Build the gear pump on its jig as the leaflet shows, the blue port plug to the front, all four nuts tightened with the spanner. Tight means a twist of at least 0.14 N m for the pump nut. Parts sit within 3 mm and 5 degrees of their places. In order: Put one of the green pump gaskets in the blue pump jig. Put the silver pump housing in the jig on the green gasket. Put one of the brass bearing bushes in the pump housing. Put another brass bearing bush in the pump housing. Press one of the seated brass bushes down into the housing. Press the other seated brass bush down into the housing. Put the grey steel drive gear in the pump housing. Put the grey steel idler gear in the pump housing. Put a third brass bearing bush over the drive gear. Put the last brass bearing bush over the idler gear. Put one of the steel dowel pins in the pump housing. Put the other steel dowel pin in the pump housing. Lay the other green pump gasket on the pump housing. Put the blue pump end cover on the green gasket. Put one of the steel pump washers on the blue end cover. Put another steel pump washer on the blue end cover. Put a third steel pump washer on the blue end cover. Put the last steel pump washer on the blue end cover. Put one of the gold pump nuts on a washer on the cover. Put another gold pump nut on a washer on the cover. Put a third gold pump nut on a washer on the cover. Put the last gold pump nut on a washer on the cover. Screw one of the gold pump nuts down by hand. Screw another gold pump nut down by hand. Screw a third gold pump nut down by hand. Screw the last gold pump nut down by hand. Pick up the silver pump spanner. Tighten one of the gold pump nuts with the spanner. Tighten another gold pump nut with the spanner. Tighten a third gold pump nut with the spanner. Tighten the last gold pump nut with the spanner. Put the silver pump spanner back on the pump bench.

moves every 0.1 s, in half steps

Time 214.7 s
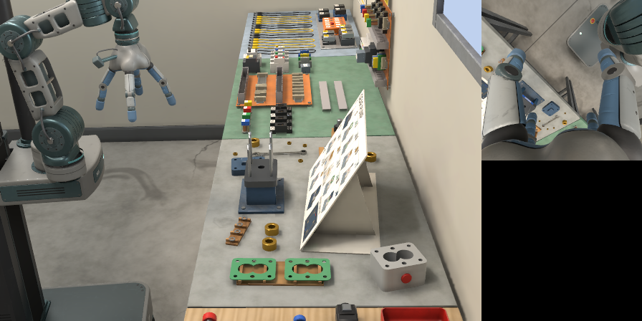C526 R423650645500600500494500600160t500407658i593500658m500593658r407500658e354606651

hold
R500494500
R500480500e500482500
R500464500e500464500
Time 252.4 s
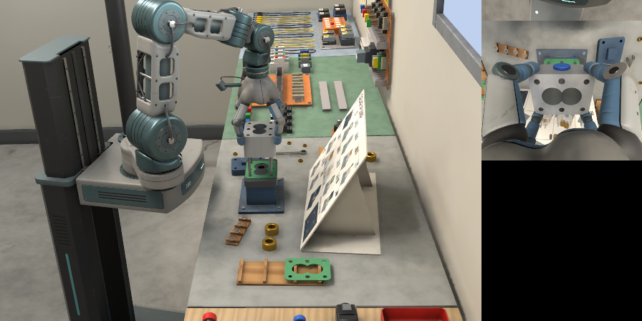C526 R502679651500600500575500567111t500435657i565500658m500565657r435500658e449589610

R499550498i461501493m501460492r539501493
R499546498i461501493m501460492r539501493
R500538500i461501493m501460492r539501493
R498528501i461502493m501460492r539501493
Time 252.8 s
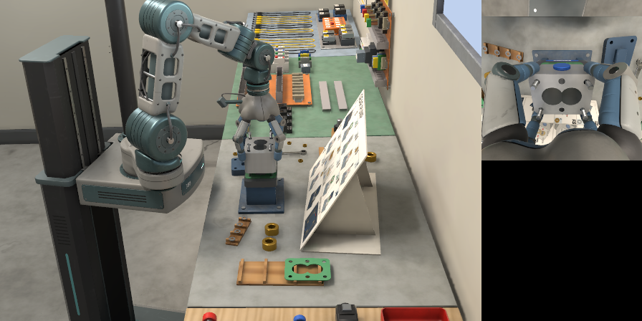C526 R502691651500600500575500567111t500435657i565500658m500565657r435500658e453590613

R500516500i461502493m501460492r539502493
R500506500i461502493m501460492r539502492
Ri461502493m501460492r539502492
Ri461502493m501460492r539502493
Ri461502493m501460492r538502493
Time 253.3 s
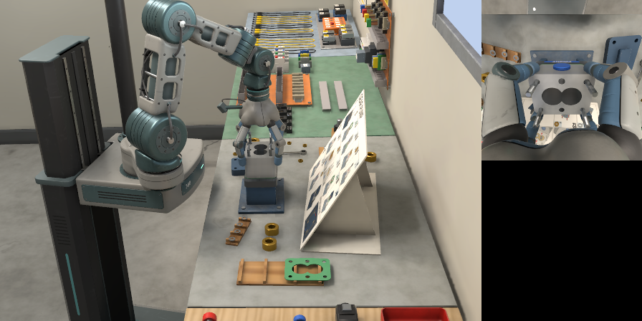C526 R502693651500600500575500567111t500435657i565500658m500565657r435500658e454590613

Ri461502493m501460492r538502493
R500494500i462502493m501460492r538502493
Ri462502493m501460492r538502493
Ri462502493m501460492r538502493
Ri461502493m501460492r538502493
R500500500t500517499i474501498m501473497r526501497
Rt500504500i494500500m500494500r506500500
Rt500498500i502500500m500502500r498500500
Rt500497500i503500500m500503500r497500500
Rt500494500i506500500m500506500r494500500
Rt500493500i507500500m500507500r493500500
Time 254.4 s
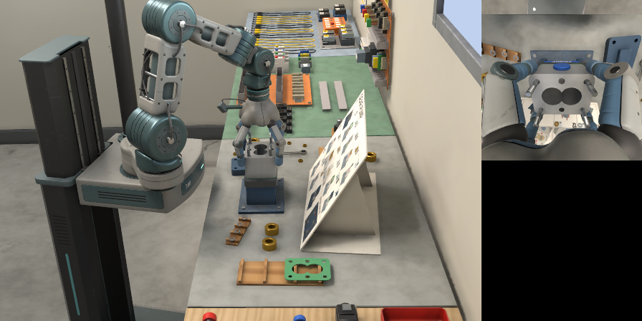C526 R502693651500600500575500567121t500429657i570500658m500570657r430500657e454590613

Rt500495500i505500500m500505500r495500500
Rt500499500i502500500
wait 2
R500484500t500509500i493500500m500492500r508500500
R500466500t500513500i489500500m500488500r512500500
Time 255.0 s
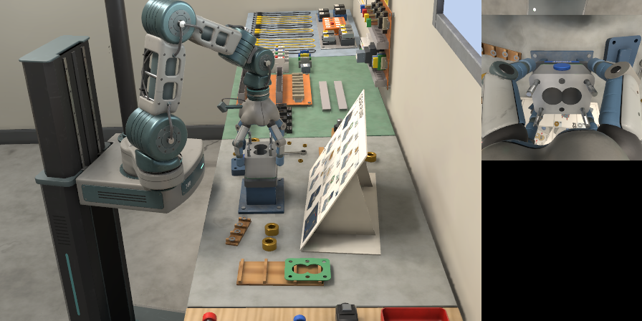C526 R502692651500600500574500567124t500429657i572500658m500572658r428500658e453590613

R500438500t500512500i489500500m500488500r512500500
R499416503500502500500t500499500i489500500m500501500r505500500
R498416510500508500500t500507500i490500500m500490500r510500500
R499430522500518500500t500508499i490500499m500488499r511500499
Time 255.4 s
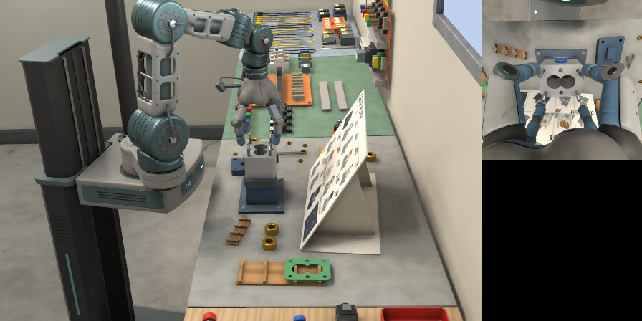C526 R502677652501600500576499565107t500437657i559500658m500563658r439500658e449588609

R500458550501528502500t500511500i492500500m500490500r509500500
R498486577499534503500t500512500i488500500m500488500r512500500
R497512590498542501500t500512500i488500500m500488500r512500500
R495528596500548500500t500512500i488500500m500488500r512500500
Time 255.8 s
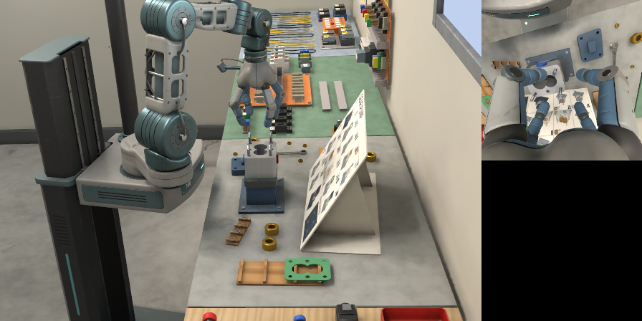C526 R502672666500600499590500544076t500453657i546500658m500548658r453500657e455589615

R494538594502550499500t500508500i496500499m500491499
R496544591502552499500t500513496i478500493m500479493r521500493
R497546589502554499500t500503500i495500500m500496500r504500500
R496548587502556499500t500506499i489500498m500490498r510500498e532528569
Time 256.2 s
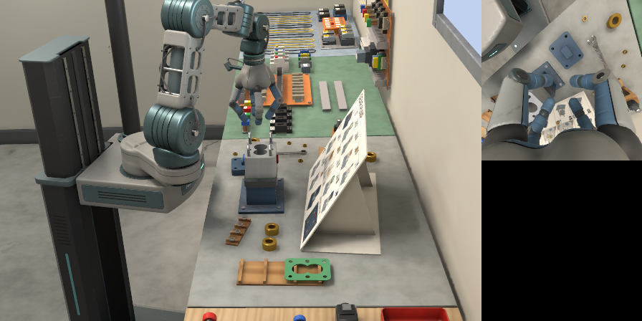C526 R501681686500600499600500506047t500466655i531500655m500531654r469500654e464592629

R495550585503556501500t500515495i480500492m500479492r521500492e530532570
R497552584503556501500t500501500i498500500m500497500r502500500e530534570
R499552583502554499500t500493503i511500504m500510504r489500504
R499554583502554499500r483500506
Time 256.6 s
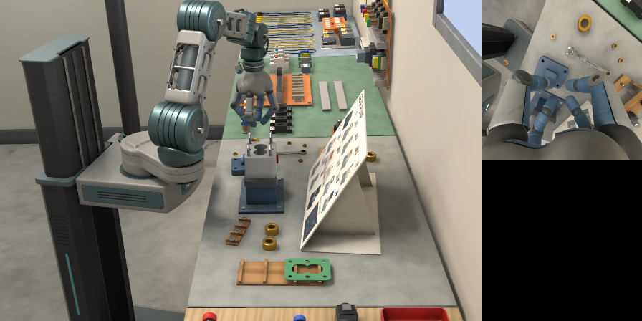C526 R500692704499600499594500466039t500468656i526500654m500526654r474500654e471600645

R497554584502554499500i510500503
R497556584502552499500
R496558582502550499500
R497558580502546499500
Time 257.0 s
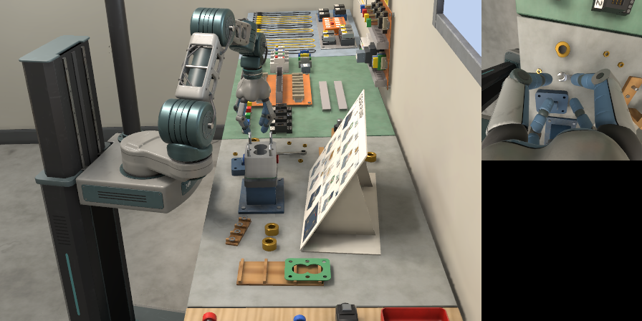C526 R499704722499600499574500432053t500464658i536500657m500536658r464500657e476609661

R499552570502538499500
R499542559502528499500
R499530544502520499500
R499520529502512499500
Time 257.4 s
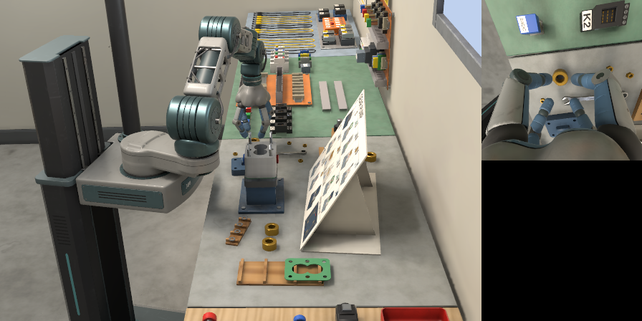C526 R498714735499600499556500417054t500463658i536500657m500536658r464500657e479617674

R501510513502506499500
hold
R499500498
hold
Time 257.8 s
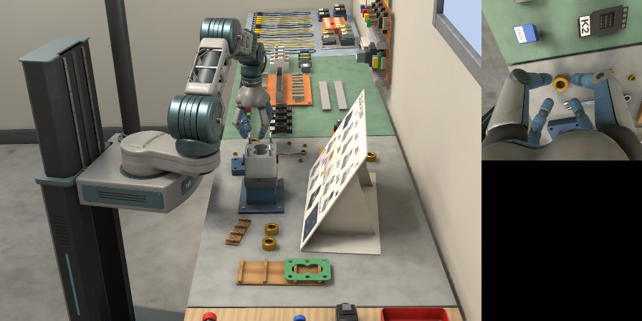C526 R498715737500600500554500416054t500463658i536500657m500536658r464500657e479618675

R500500500
hold
R502500499
hold
R502500499
hold
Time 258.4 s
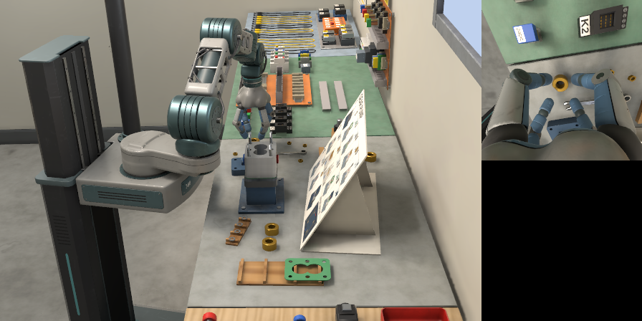C526 R499715737500600500554500416054t500463658i536500657m500536658r464500657e480618675

hold
hold
R498516501500508500500e499514503
R496532502500516500500e498524505
R496536502499514498500e498518510
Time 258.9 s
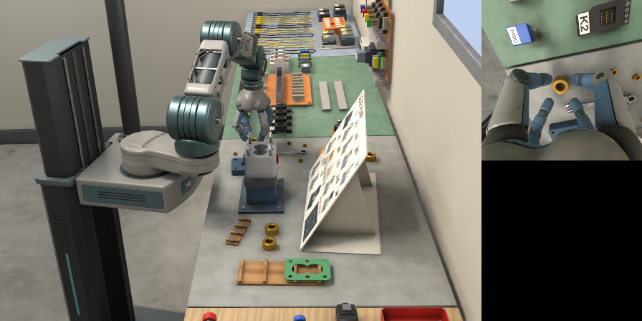C526 R498718737500600500549500413054t500463658i536500657m500536658r464500657e479621676

R498530501499508498500e499510507
R499518498
hold
hold
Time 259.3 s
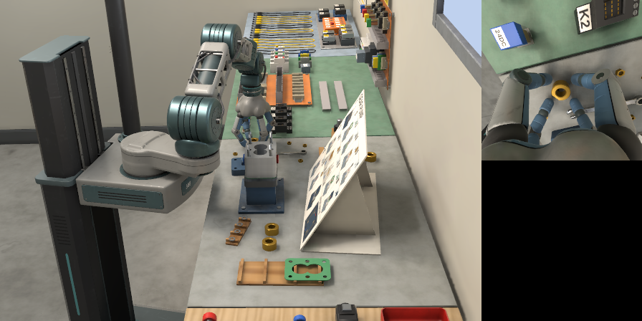C526 R498722737500600500546499411054t500463658i536500657m500536658r464500657e479622677

hold
Rt500506500i494500500m500494500r506500500
Rt500512500i488500500m500488500r512500500
Rt500509500i491500500m500491500r509500500
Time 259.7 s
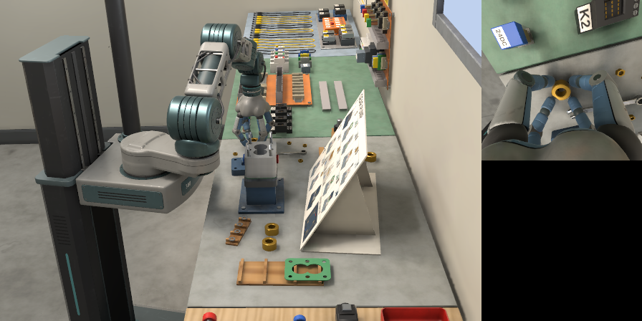C526 R498722737500600500546499411038t500471658i529500658m500529658r471500658e479622677

Rt500504499i494500498m500494498r506500498
Rt500506497i490500496m500490496r510500496
Rt500509496i486500494m500486494r514500494
Rt500507498i491500497m500490497r509500497
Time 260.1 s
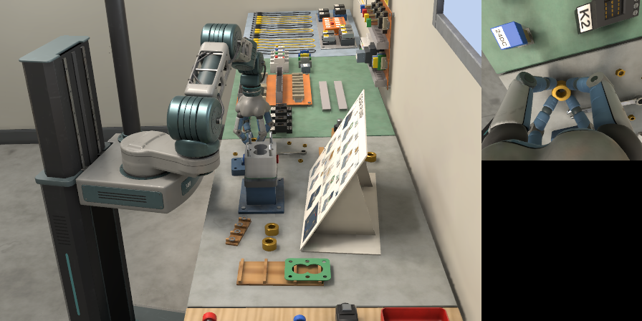C526 R498723737500600500546499411032t500474657i525500656m500525657r476500656e479622677

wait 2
Ri491500497
Rm500490496
R500496500
R500480500
R499460494500496500500
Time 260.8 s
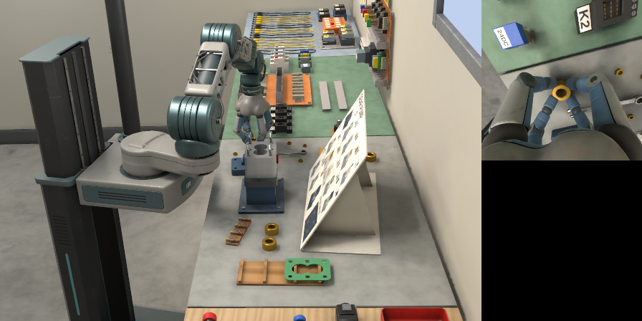C526 R498721737500600500546499411032t500474657i525500657m500525657r476500656e479621676

R502438473500486500500
R502422449500478500500t500507497r509500496
R505416426500472500500t500508497i489500496m500488495r511500496
R505420411500466500500t500509496i487500494m500487494r512500494
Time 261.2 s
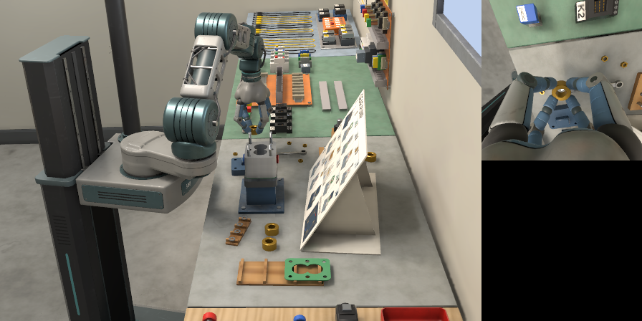C526 R499706727501600500559500419031t500475657i525500657m500525657r476500656e476611665

R505428404498462501500m500486494r513500494
R505434400498460501500
R506438397498458501500
R507440395498458501500
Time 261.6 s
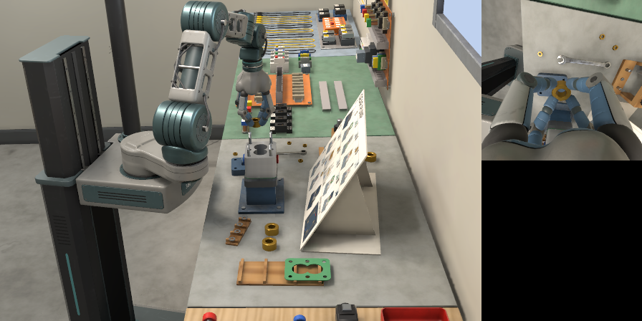C526 R500691706501600501580500440031t500475657i524500657m500525657r477500656e471599645

R504444394498458501500
R506448393498458501500
R507452390498460501500
R507454388498462501500
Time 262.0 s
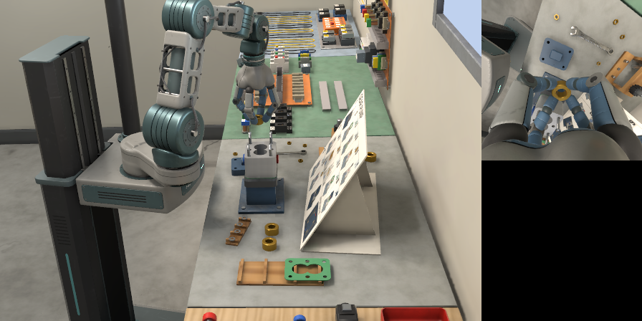C526 R501680683501600501594500467031t500475657i524500657m500525657r477500656e462592626

R507460388498464501500
R506468393498468501500
R506482408498476501500
R505498426498482501500
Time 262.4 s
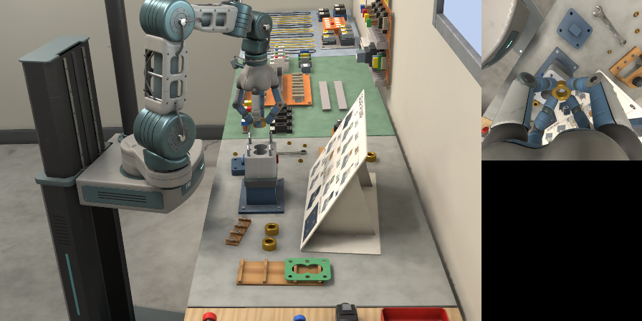C526 R502673661501600501599500489031t500475657i524500657m500525657r477500656e452589612

R503522457498488501500
R501542482
R500546496
R500536500
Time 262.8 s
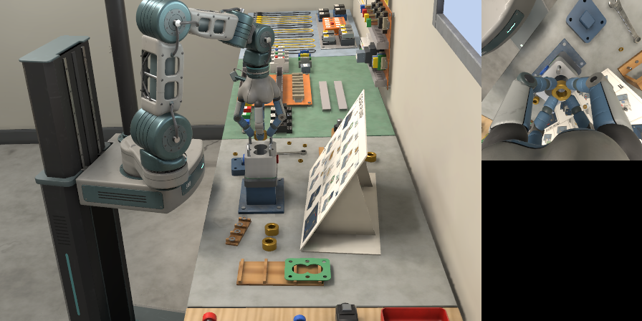C526 R503680655500600501600500495031t500475657i524500657m500525657r477500656e452589611

R500520500
hold
hold
hold
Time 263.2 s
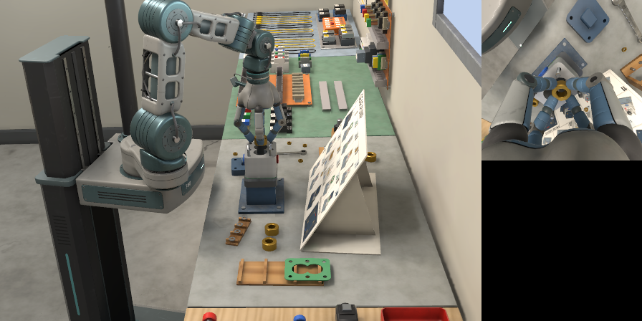C526 R503683655500600501600500495031t500475657i524500657m500525657r477500656e452589612

R500502500e496504506
R500506500
R497508499499500498500
R500510500
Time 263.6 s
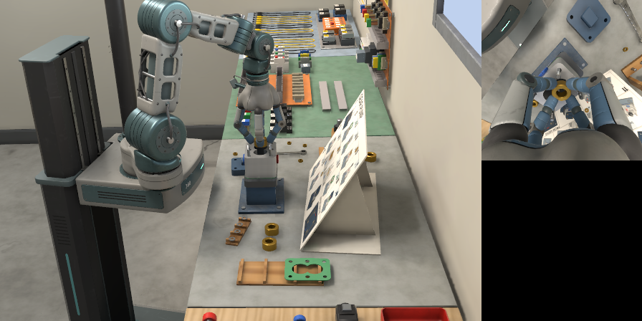C526 R503684655501600500600499495031t500475657i524500657m500525657r477500656e452590613

R500512500
R500510500
R500510500
Ri487499494r513499494
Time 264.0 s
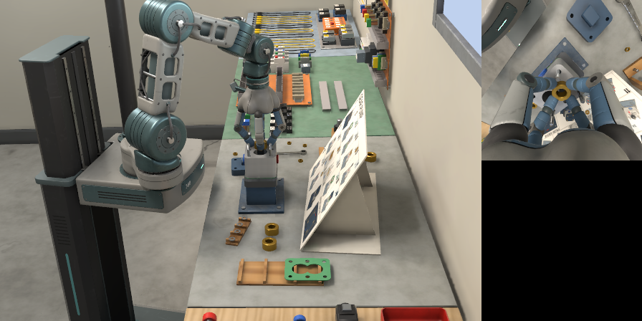C526 R503687655501600500600499495031t500475657i524500657m500525657r477500656e453590613

R500502500i487499494r513499494
Ri487499494r513499494
Ri487499494r513499494
Rt500507497i489499495m500489495r511499495
Rt500503499i496500498m500496498r504500498
Rt500499500i501500500m500501500r499500500
Rt500497500i503500500m500503500r497500500
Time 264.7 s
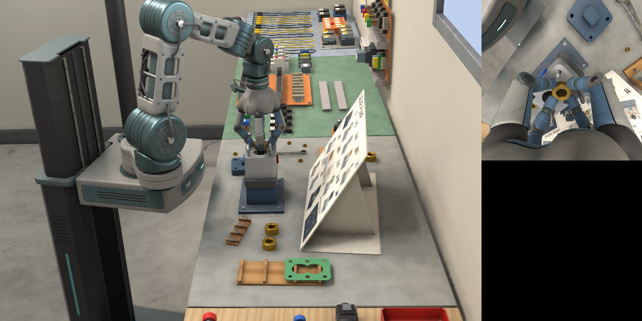C526 R503687655501600500600499495034t500474657i526500657m500526657r475500656e453590613

Rt500495500i504500500m500504500r496500500
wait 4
Rt500499500
hold
hold
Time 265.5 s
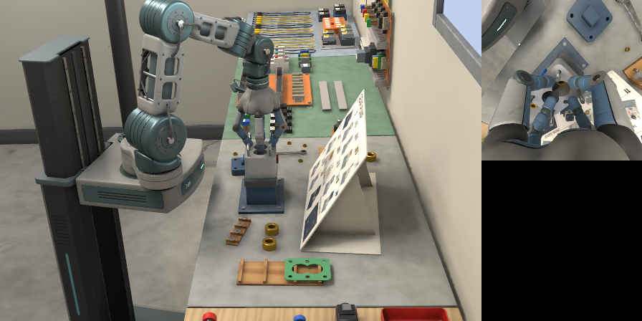C526 R503687655501600500600499495042t500469657i529500657m500530657r472500656e453590613

R500484500t500495500i506500500m500506500r494500500
R500464500t500495501i507500500r493500501
R499440498500496500500
R499428494500492500500m500503500r496500500
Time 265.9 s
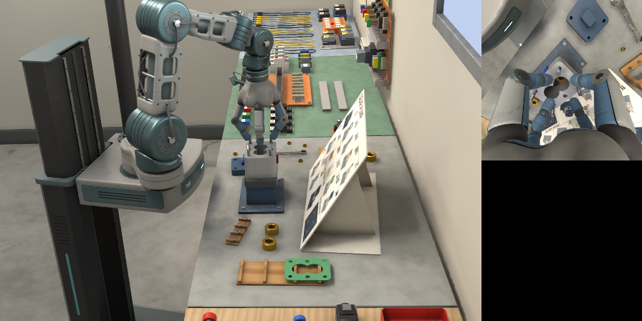C526 R503680655501600500600499496052t500464657i535500657m500535657r466500657e450589611

R501436478498486501500r498500500
R503458455498480501500
R503490431499474503500
R502516412499468503500
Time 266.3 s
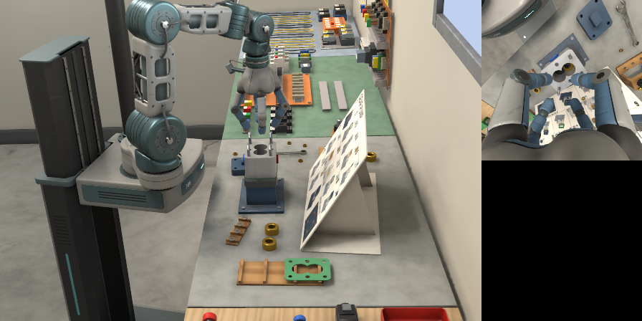C526 R503671646500600500599500510053t500464658i536500657m500536657r464500657e445588606

R504536407500462500500
R504548407499458498500
R503554411497456499500
R504558413498454501500
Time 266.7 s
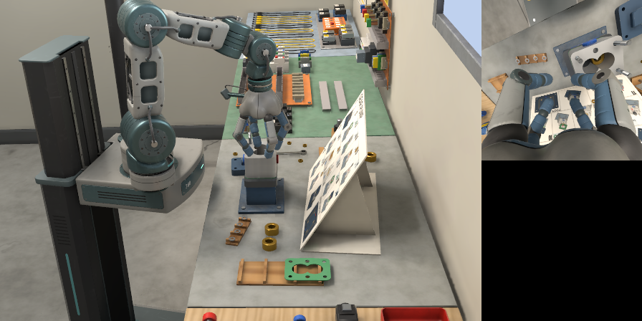C526 R504680626500600500592500539053t500464658i536500657m500536657r464500657e441588603

R505560415498454501500
R503562416500456500500
R502564419499456498500
R503566420497456499500
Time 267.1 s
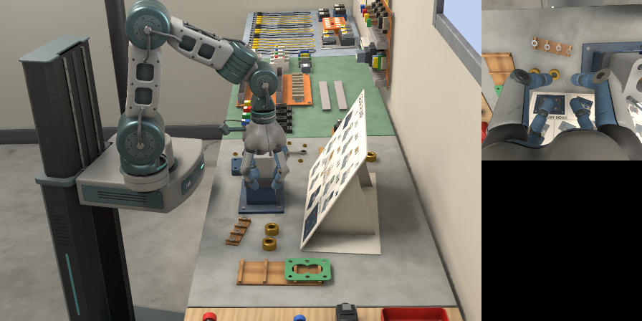C526 R505693608500600501574500567053t500464658i536500657m500536657r464500657e444589602

R504568422497458499500
R503568427499462498500
R503562436499470498500e538524477
R504552448497476499500e531524480
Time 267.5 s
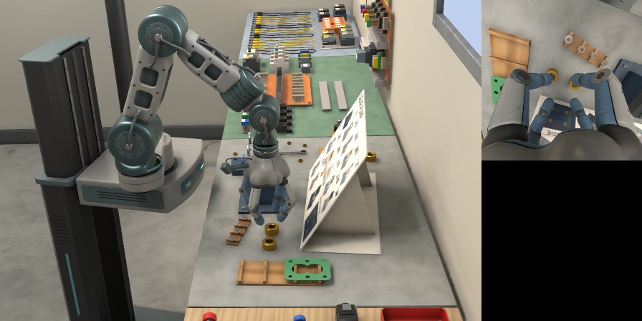C526 R505708593500600501553500585053t500464658i536500657m500536657r464500657e453593598

R503540466497484499500
R503528481500490500500
R501514491500496500500
R499504498
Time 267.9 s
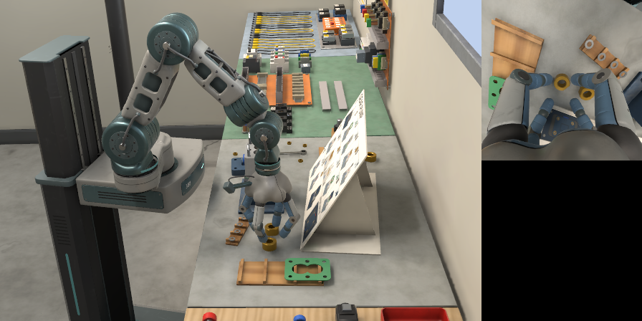C526 R506714587500600500545500589053t500464658i536500657m500536657r464500657e457596595

hold
hold
R500518500500508500500
R498534501500514500500
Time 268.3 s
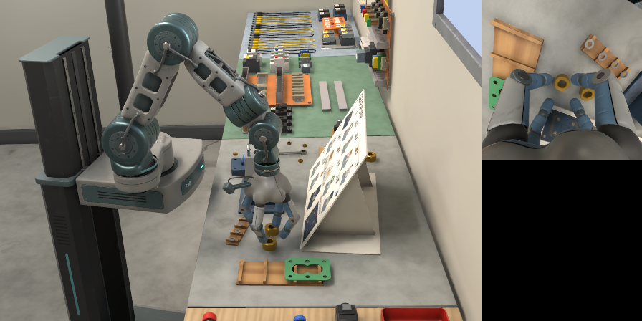C526 R505716587500600500547500588053t500464658i536500657m500536657r464500657e458596595

R498538501500512500500
R498532501500508500500
R498518501
hold
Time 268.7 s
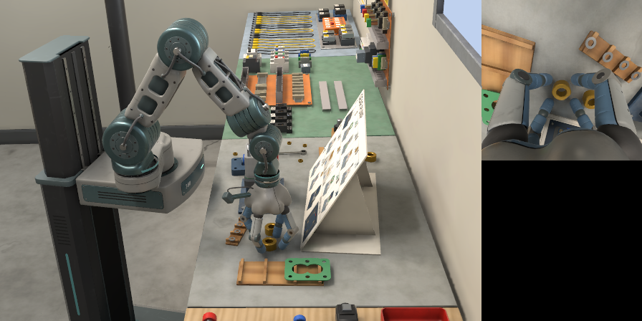C526 R505722588500600500553500585053t500464658i536500657m500536657r464500657e463599595

R500500500
hold
Rt500506500i495500501m500494500r505500501
Rt500512500i489500501m500488500r511500501
Rt500511500i489500500m500488500r511500500
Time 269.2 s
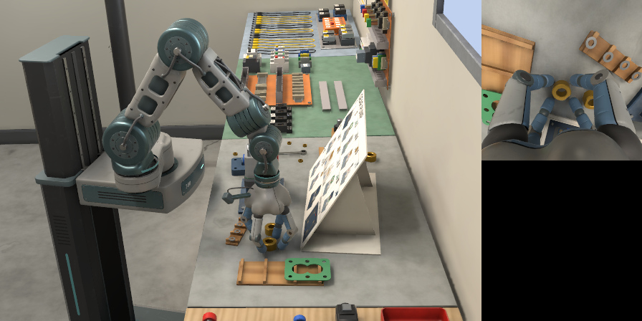C526 R505722588500600500553500585043t500470658i532500658m500532657r468500658e463599595

Rt500503499i495500499m500496499r504500499
Rt500505497i492500496m500493496r508500496
Rt500508496i488500494m500488494r513500494
Rt500509497i486500494m500487495r514500494
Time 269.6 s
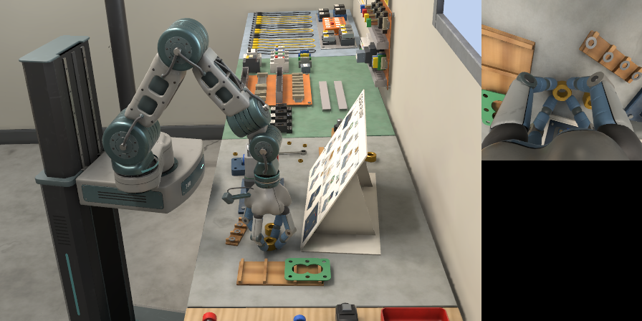C526 R505722588500600500553500585030t500476656i525500656m500525656r474500656e463599595

hold
Rt500507497i488500495
hold
hold
